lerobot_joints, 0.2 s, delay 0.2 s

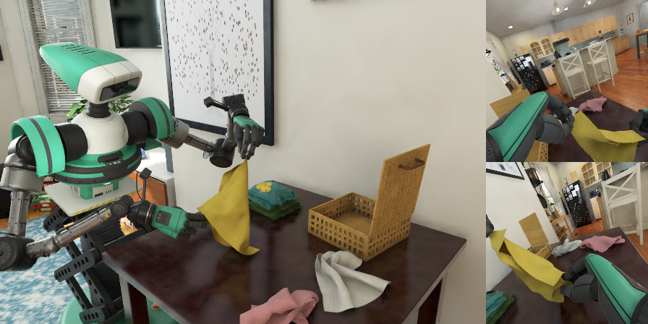R joints 32 29 -35 123 27 -46 78, 526 37 854, 14 87 -48, 99 -10 9, 0, tips 14 40 125, 25 50 126, 7 51 127, -10 43 56, -22 42 51. L joints 50 47 -4 123 65 -77 28, 554 194 1017, 27 -41 -87, -90 20 -38, 0, tips 16 -45 122, 23 -53 124, 6 -55 125, -10 -43 56, -22 -41 51. Torso joints 140. Camera 1264 -603 1352, -63 71 -32, 75 66 -3
{"right_j1.pos": 32.5, "right_j2.pos": 29.5, "right_j3.pos": -35.2, "right_j4.pos": 123.4, "right_j5.pos": 27.0, "right_j6.pos": -45.5, "right_j7.pos": 77.8, "right_grip.pos": 0, "right_thumb_x.pos": 13.6, "right_thumb_y.pos": 40.5, "right_thumb_z.pos": 125.4, "right_index_x.pos": 25.0, "right_index_y.pos": 50.0, "right_index_z.pos": 125.6, "right_middle_x.pos": 6.6, "right_middle_y.pos": 50.8, "right_middle_z.pos": 127.0, "right_ring_x.pos": -9.8, "right_ring_y.pos": 42.5, "right_ring_z.pos": 56.2, "right_little_x.pos": -22.0, "right_little_y.pos": 41.8, "right_little_z.pos": 51.2, "left_j1.pos": 50.1, "left_j2.pos": 47.3, "left_j3.pos": -3.6, "left_j4.pos": 123.0, "left_j5.pos": 64.7, "left_j6.pos": -76.8, "left_j7.pos": 28.3, "left_grip.pos": 0, "left_thumb_x.pos": 16.1, "left_thumb_y.pos": -45.0, "left_thumb_z.pos": 122.0, "left_index_x.pos": 23.5, "left_index_y.pos": -53.1, "left_index_z.pos": 124.1, "left_middle_x.pos": 5.9, "left_middle_y.pos": -55.1, "left_middle_z.pos": 124.6, "left_ring_x.pos": -10.1, "left_ring_y.pos": -43.2, "left_ring_z.pos": 55.9, "left_little_x.pos": -21.8, "left_little_y.pos": -41.5, "left_little_z.pos": 51.1, "t1.pos": 139.6}

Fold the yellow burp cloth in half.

{"right_j1.pos": 43.3, "right_j2.pos": 34.7, "right_j3.pos": -33.6, "right_j4.pos": 127.8, "right_j5.pos": 34.9, "right_j6.pos": -56.9, "right_j7.pos": 72.5, "right_grip.pos": 0, "right_thumb_x.pos": 16.5, "right_thumb_y.pos": 62.2, "right_thumb_z.pos": 117.1, "right_index_x.pos": 21.5, "right_index_y.pos": 41.0, "right_index_z.pos": 121.9, "right_middle_x.pos": 5.1, "right_middle_y.pos": 39.3, "right_middle_z.pos": 120.5, "right_ring_x.pos": -9.9, "right_ring_y.pos": 42.2, "right_ring_z.pos": 56.2, "right_little_x.pos": -21.7, "right_little_y.pos": 41.8, "right_little_z.pos": 51.1, "left_j1.pos": 40.6, "left_j2.pos": 45.8, "left_j3.pos": 3.1, "left_j4.pos": 119.6, "left_j5.pos": 70.5, "left_j6.pos": -74.3, "left_j7.pos": 27.4, "left_grip.pos": 0, "left_thumb_x.pos": 16.4, "left_thumb_y.pos": -54.2, "left_thumb_z.pos": 118.0, "left_index_x.pos": 22.4, "left_index_y.pos": -49.1, "left_index_z.pos": 122.6, "left_middle_x.pos": 5.6, "left_middle_y.pos": -48.5, "left_middle_z.pos": 121.5, "left_ring_x.pos": -10.2, "left_ring_y.pos": -43.5, "left_ring_z.pos": 55.7, "left_little_x.pos": -21.1, "left_little_y.pos": -40.6, "left_little_z.pos": 51.8, "t1.pos": 139.6}
